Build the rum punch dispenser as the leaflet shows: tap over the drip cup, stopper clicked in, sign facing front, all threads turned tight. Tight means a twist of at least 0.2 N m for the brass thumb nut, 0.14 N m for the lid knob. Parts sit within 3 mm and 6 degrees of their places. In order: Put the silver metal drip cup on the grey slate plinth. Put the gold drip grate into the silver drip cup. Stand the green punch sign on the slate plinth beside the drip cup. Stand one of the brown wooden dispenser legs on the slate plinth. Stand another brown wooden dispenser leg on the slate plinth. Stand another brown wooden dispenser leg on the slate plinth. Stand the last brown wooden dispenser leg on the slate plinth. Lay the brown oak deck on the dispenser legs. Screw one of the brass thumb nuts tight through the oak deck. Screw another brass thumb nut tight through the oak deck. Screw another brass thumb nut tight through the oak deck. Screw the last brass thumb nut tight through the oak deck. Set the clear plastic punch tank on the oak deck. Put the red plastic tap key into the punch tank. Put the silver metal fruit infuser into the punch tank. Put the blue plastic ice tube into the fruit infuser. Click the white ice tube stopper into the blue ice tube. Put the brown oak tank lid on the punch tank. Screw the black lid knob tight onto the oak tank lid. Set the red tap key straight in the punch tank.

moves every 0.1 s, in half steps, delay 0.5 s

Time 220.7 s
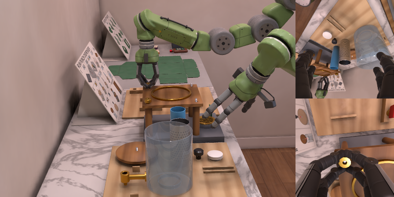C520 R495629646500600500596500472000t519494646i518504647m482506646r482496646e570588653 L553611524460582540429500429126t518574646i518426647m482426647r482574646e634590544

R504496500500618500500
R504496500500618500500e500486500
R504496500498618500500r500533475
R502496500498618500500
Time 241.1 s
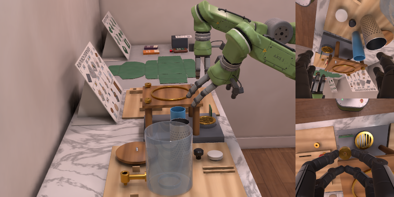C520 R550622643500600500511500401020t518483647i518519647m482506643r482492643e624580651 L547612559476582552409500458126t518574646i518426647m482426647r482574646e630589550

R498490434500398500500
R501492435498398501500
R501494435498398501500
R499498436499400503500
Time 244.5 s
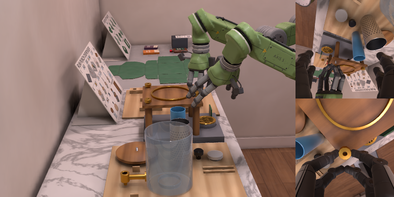C520 R543624600500600500557500582020t519483647i518519647m482505643r482492643e611584630 L547612559476582552409500458126t518574646i518426647m482426647r482574646e631589551

hold
hold
hold
R502498499500516500500
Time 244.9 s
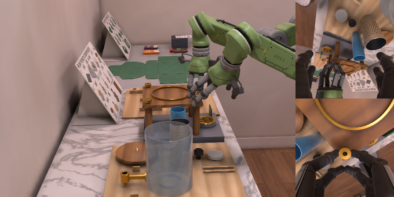C520 R543626600500600500557500582020t519483647i518519647m482505643r482492643e611586630 L547612559476582552409500458126t518574646i518426647m482426647r482574646e631589551

R499498498500534500500
R496498495500556500500
R493498494500576500500
R490498495500594500500
R488498496500606500500
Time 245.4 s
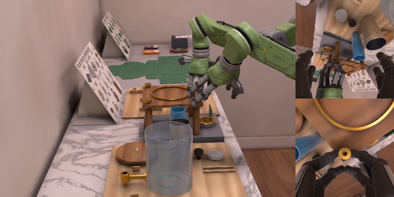C520 R543627600500600500560500580020t519483647i518519647m482505643r482492643e611586630 L547612559476582552409500458126t518574646i518426647m482426647r482574646e631589551

R487498501501610502500
R486498503501610502500
R486498508500612500500
R487498511498612501500e488480502
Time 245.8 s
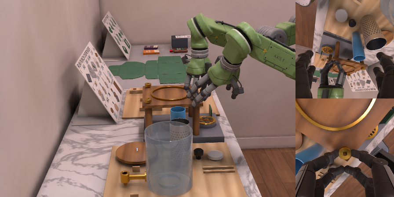C520 R541627598500600500593500538020t519483647i518519647m482505643r482492643e610582629 L547612559476582552409500458126t518574646i518426647m482426647r482574646e631589551

R490498514499612503500e491486505
R494498517500612500500e492486507
R496498519500612500500
R499498520500612500500
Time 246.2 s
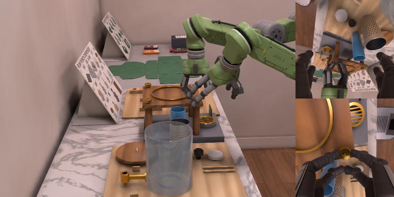C520 R537627598500600501595500467020t519483647i518519647m482505643r482492643e607576629 L547612559476582552409500458126t518574646i518426647m482426647r482574646e631589551

R503498520500612500500
R507498519500612500500
R511498517500612500500
R515498516500612500500e510500509
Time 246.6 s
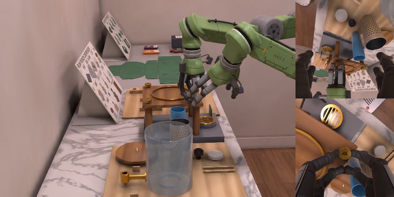C520 R535627601500600500539500408020t519483647i518519647m482505643r482492643e606573630 L547611559476582552409500458126t518574646i518426647m482426647r482574646e631588551

R516498513500612500500t499511496i501483494e511510506
R517498511500612500500i501483494e511510506
R520498507500612500500i501484494
R521498505500612500500e514504503
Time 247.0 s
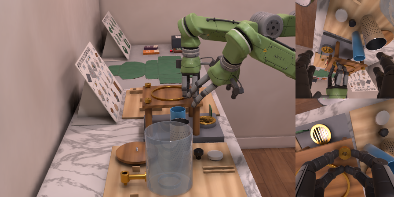C520 R535627605500600500449500414020t519483647i518519647m482505643r482492643e608570632 L547612559476582552409500458126t518574646i518426647m482426647r482574646e631588551

R520500501500612500500e511510502
R520498497500612500500e511508500
R519498493500612500500e510500498 Le497500499
R516500492500612500500e507504495
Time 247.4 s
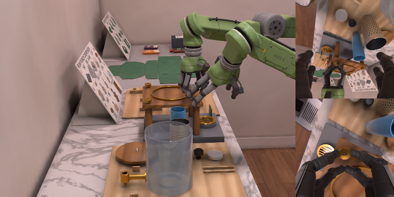C520 R538627607500600500402500479020t518483647i518518647m482505643r482492643e611572634 L547611559476582552409500458126t518574646i518426647m482426647r482574646e631588551

R513498489500612500500e504502494
R512498487500608500500e502500493
R508500488500594500500e500492494 Le497502499
R505498490500572500500e498488494 Le497504499
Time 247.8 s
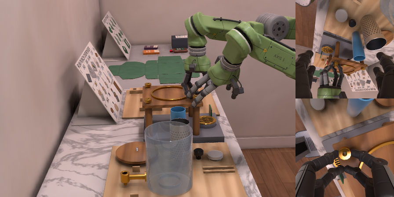C520 R542627606500600500413500550020t518483647i518518647m482505643r482492643e614573634 L547611559476582552409500458126t518574646i518426647m482426647r482574646e631588551

R504498494500540500500
R504498500500514500500
R503498503
hold
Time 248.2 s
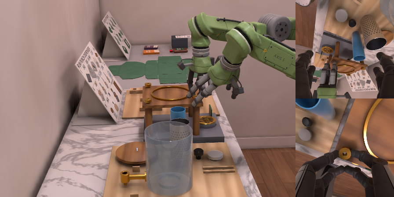C520 R544627604500600501475499597020t518483647i518518647m482505643r482492643e615573633 L547612559476582552409500458126t518574646i518426647m482426647r482574646e631588551

Rt501508497i500488496m500498499r500502499
Rt500503499i500496499m500499500r500501500
R503500503500496500500t500499500i500501500m500501500r500499500
R503500503500488500500t500499500i500501500
